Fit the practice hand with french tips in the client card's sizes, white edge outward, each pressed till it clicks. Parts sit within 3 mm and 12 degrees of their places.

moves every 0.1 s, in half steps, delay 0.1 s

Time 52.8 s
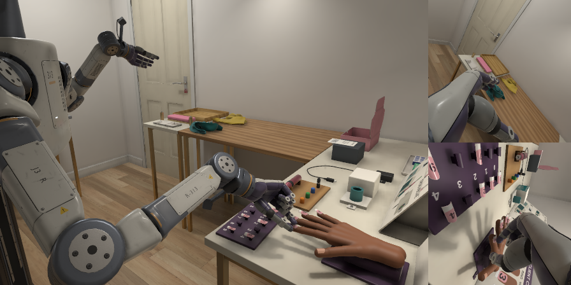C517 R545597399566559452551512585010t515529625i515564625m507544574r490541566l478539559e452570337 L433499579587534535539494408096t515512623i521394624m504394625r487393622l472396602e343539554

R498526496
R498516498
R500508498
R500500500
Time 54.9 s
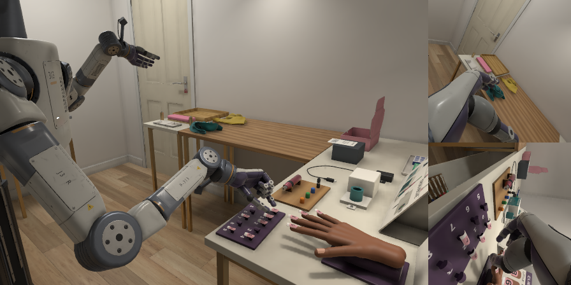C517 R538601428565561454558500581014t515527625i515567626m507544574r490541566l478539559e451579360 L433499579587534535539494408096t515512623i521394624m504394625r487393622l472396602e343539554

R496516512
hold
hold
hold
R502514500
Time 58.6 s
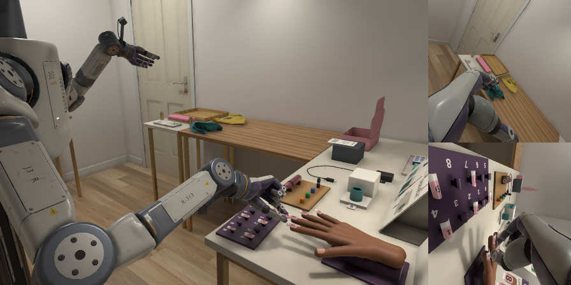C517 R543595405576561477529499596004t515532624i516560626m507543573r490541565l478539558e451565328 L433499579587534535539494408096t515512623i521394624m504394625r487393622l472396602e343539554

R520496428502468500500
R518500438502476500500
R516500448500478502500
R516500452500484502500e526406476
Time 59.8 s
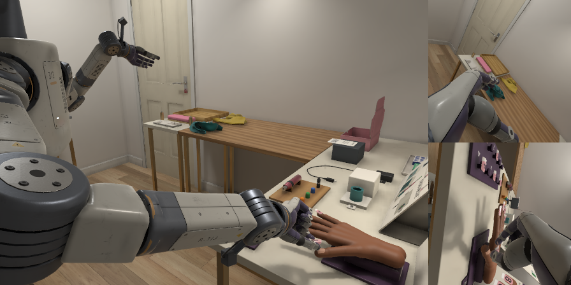C517 R552595379579561503497499600004t515532624i516560626m507543573r490541565l478539558e455535309 L433499579587534535539494408096t515512623i521394624m504394625r487393622l472396602e343539554

hold
hold
hold
R500510500
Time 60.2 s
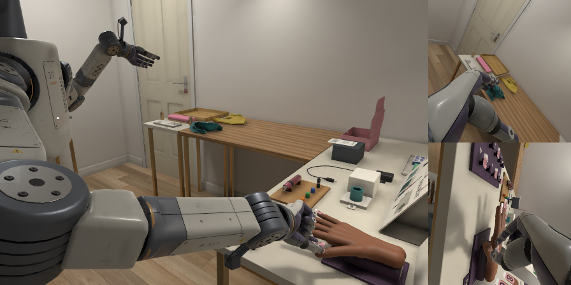C517 R553596378579561503497498600004t515532624i516560626m507543573r490541565l478539558e455536309 L433500579587534535539494408096t515512623i521394624m504394625r487393622l472396602e343539554

R500520500
R500520502
R500512500
R500506500
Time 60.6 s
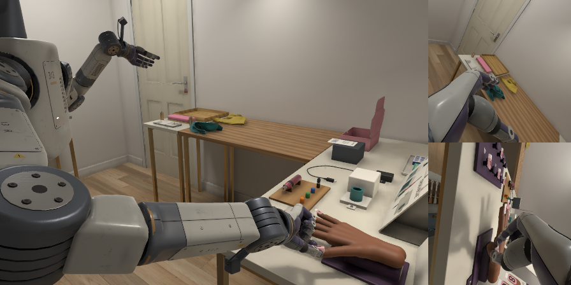C517 R553599378579561503497499600004t515532624i516560626m507543573r490541565l478539558e455538310 L433499579587534535539494408096t515512623i521394624m504394625r487393622l472396602e343539554

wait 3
Rt500501500i500499500
Rt500499500i500499500
Rt500498500i500502500
Rt500496500i500504500
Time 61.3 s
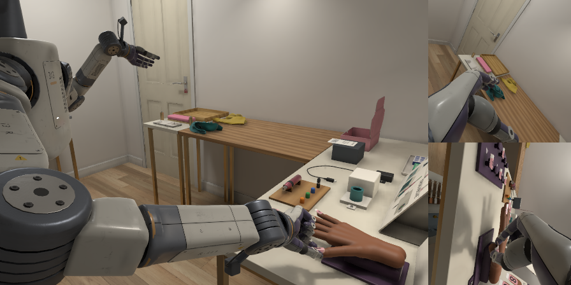C517 R553599379579561503497499600005t515532624i515560626m507543573r490541565l478539558e455539310 L433499579587534535539494408096t515512623i521394624m504394625r487393622l472396602e343539554

Rt500494500i499508500
Rt500497500i499506500m500500501r500500501l500500501
hold
Ri500500499
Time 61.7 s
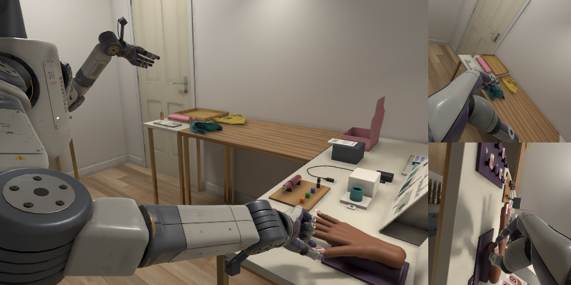C517 R553599378579561503497499600013t515527624i515567626m507543573r490541565l478539559e455539310 L433499579587534535539494408096t515512623i521394624m504394625r487393622l472396602e343539554

hold
Rl501500500
R500496500
R500488500
R502480496494498500500
R504478488486498498500e516450494
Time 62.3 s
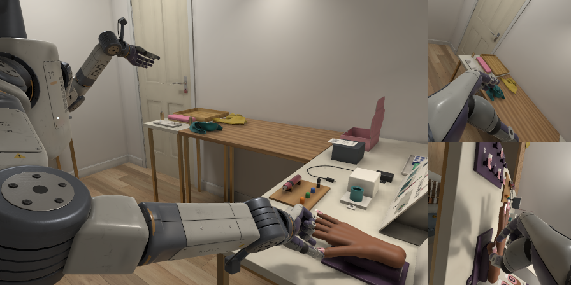C517 R553598379579561503497499600013t515527624i515566625m507543574r490541566l479539559e455538310 L433499579587534535539494408096t515512623i521394624m504394625r487393622l472396602e343539554

R506482482480500498500e520444496
R508492478480502500500e516456500
R506500482484502500500
hold
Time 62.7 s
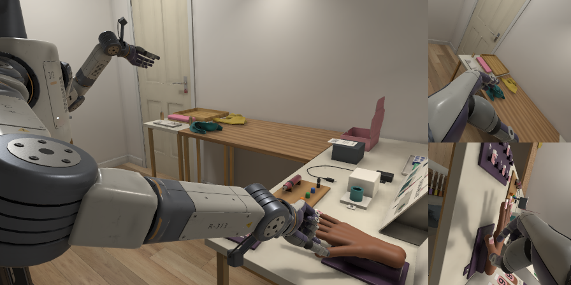C517 R555595375580560495497512599013t515527624i515566625m507543574r490541566l479539559e458529309 L433499579587534535539494408096t515512623i521394624m504394625r487393622l472396602e343539554

hold
R500500500
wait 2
R500504500
R500508500
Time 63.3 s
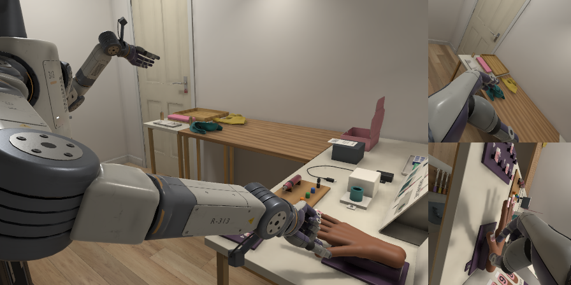C517 R555595374580560494497514599013t515527624i515566625m507543574r490541566l479539559e459528309 L433499579587534535539494408096t515512623i521394624m504394625r487393622l472396602e343539554

R500510498
R502512498
R500518498
R500524496498500502500i500501501
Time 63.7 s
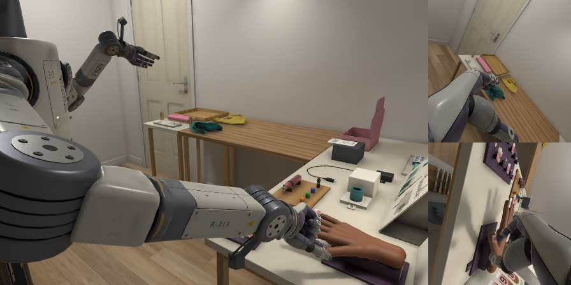C517 R555596374580560494497513599013t515527624i515566625m507543574r490541566l479539559e459529310 L433499579587534535539494408096t515512623i521394624m504394625r487393622l472396602e343539554

R500530494
R502534492
R502536492
R502534492
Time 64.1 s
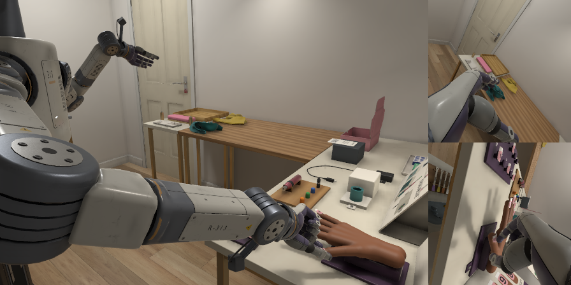C517 R555596374581559495498513599012t515527624i515565625m507543574r490541566l479539559e459530310 L432499579587534535539494408096t515512623i521394624m504394625r487393622l472396602e343539554

R500526494i500502501
R500516494i500503501
R500508496
R500500498
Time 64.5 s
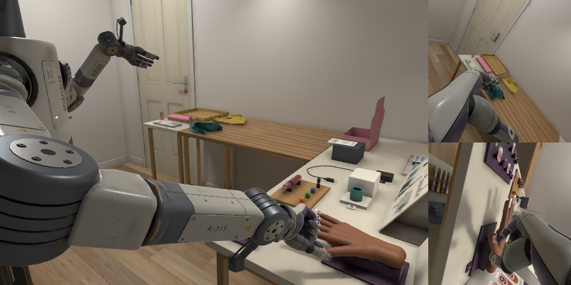C517 R555596374581559495497512599013t515527624i515566625m507543574r490541566l479539559e458530310 L433500579587534535539494408096t515512623i521394624m504394625r487393622l472396602e343539554

R500496500
R500492500
R500492500
Ri500499500
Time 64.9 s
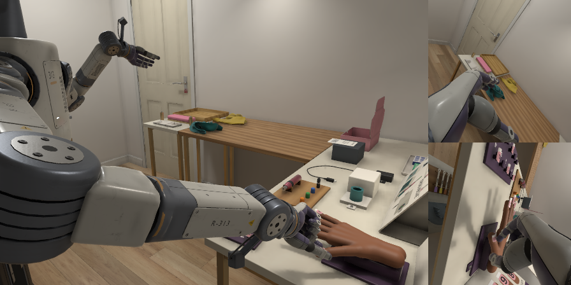C517 R555596374579561494497514599014t515527624i515568626m507543574r490541566l479539559e459528309 L434499579587534535539494408096t515512623i521394624m504394625r487393622l472396602e343539554

hold
hold
R500504500
R500506500
R500510500
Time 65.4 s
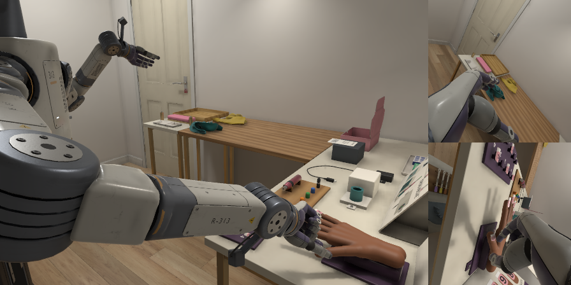C517 R555595374579560494497514599013t515527624i515567626m507543574r490541566l479539559e459528309 L433499579587534535539494408096t515512623i521394624m504394625r487393622l472396602e343539554

R502514500
R500518498
R500526494i500501500
R502534492
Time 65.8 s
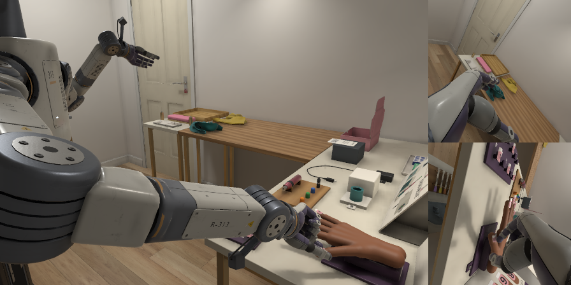C517 R555596374580560494497514599013t515527624i515566626m507543574r490541566l479539559e459529310 L433499579587534535539494408096t515512623i521394624m504394625r487393622l472396602e343539554

R502540492i500501500
hold
Ri500502500
R500528492e504498502
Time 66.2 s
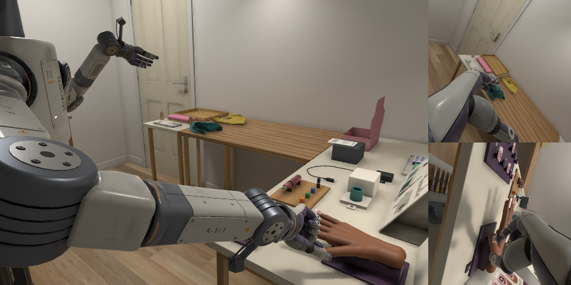C517 R555596374581558495498512599013t515527624i515565625m507543574r490541566l479539559e458531310 L432499579587534535539494408096t515512623i521394624m504394625r487393622l472396602e343539554

R500518494e504488500
R498508496i500502501e506484500
R498500498e504488500
R498494498e504490500
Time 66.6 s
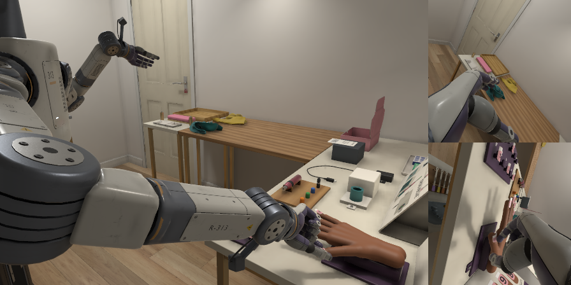C517 R555596374580559494498513599013t515527624i515567625m507543574r490541566l479539559e459529310 L433500579587534535539494408096t515512623i521394624m504394625r487393622l472396602e343539554

R500492500i501501501
R500492500
Ri500499500
hold
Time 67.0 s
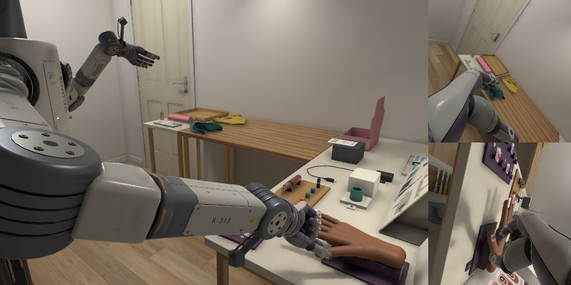C517 R555595374579560494497514599014t515527624i516568626m507543574r490541566l479539559e459527309 L433499579587534535539494408096t515512623i521394624m504394625r487393622l472396602e343539554

hold
R494486500t500489500i499510499
R486470502t501483500i500516500
R474456504t500485500i500514500
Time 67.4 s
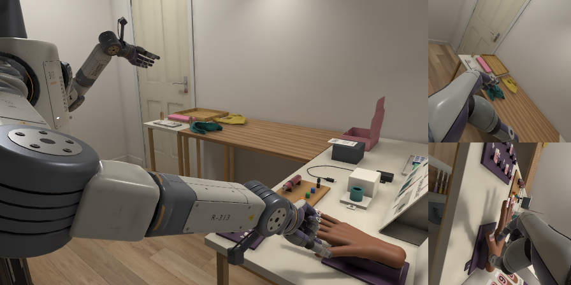C517 R554593374579560493497514599022t515521625i515573625m507543574r490541566l479539559e459527309 L434499579587534535539494408096t515512623i521394624m504394625r487393622l472396602e343539554

R460452506t500492500
R442450510
R430454512
R428462512
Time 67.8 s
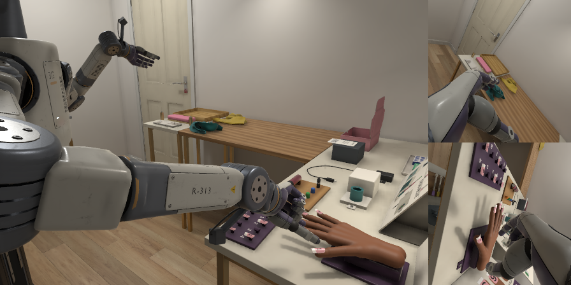C517 R545584375579560493497514599039t515510625i515583626m507543574r490541566l479539559e453523303 L434499579587534535539494408096t515512623i521394624m504394625r487393622l472396602e343539554

R434472512
R446482510
R460486508
R478494504
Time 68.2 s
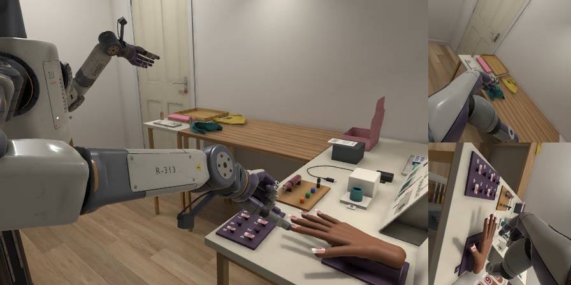C517 R532578377580560493497514599039t515510625i515583626m507543574r490541566l479539559e446520298 L433499579587534535539494408096t515512623i521394624m504394625r487393622l472396602e343539554

hold
hold
hold
hold
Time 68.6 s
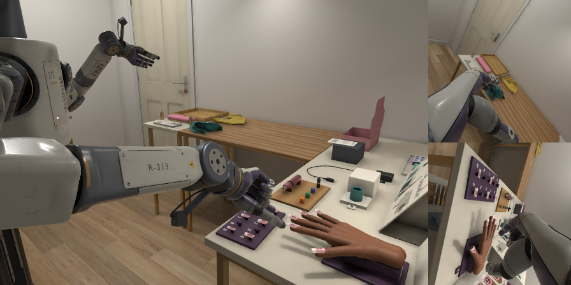C517 R530578378579560493497514599039t515510625i515583626m507543574r490541566l479539559e444520297 L433499579587534535539494408096t515512623i521394624m504394625r487393622l472396602e343539554

hold
hold
hold
hold
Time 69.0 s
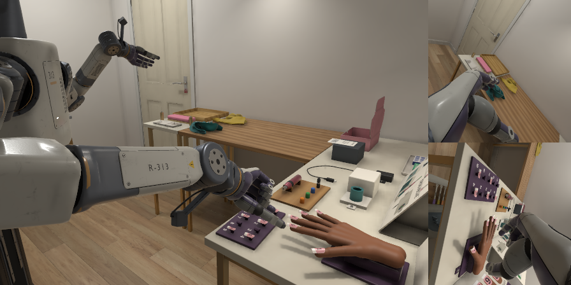C517 R530578378579560494497514599039t515510625i515583626m507543574r490541566l479539559e444520297 L433499579587534535539494408096t515512623i521394624m504394625r487393622l472396602e343539554

hold
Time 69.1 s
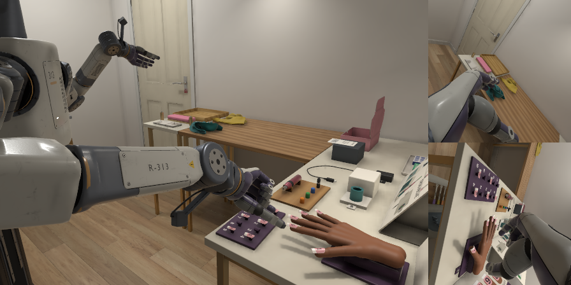C517 R530578378579560494497514599039t515510625i515583626m507543574r490541566l479539559e444520297 L433499579587534535539494408096t515512623i521394624m504394625r487393622l472396602e343539554

hold
hold
hold
hold
R498500500
done
